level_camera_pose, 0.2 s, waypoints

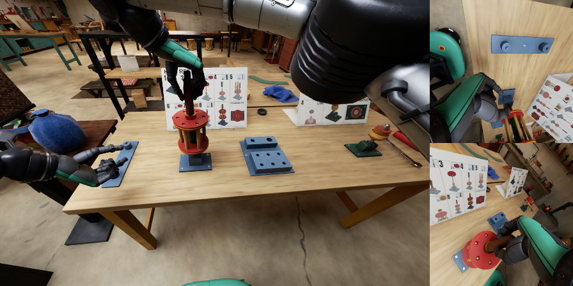R -73 172 383, -1 100 0, 87 1 49, 17, tips 15 32 124, 23 62 125, 6 65 125, -10 42 56, -22 42 51. L -272 316 286, 66 14 74, 10 -99 10, 18, tips 15 -24 125, 15 -70 126, 6 -43 74, -10 -40 66, -22 -39 59. Base. Head -5 32. Camera 1248, 1 68 74, 100 -2 0
R482543346499600500587501549017t500500500i500500500m500500500r500500500l500500500 L432579322566514574510401510018t500500500i500500500m500500500r500500500l500500500 B500500500 E500500

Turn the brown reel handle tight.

R482543345500600499590500544002t502519493i498490497m500488495l501500500 L432579321566514574510401510018t500499500m499500500r500500499 E501499
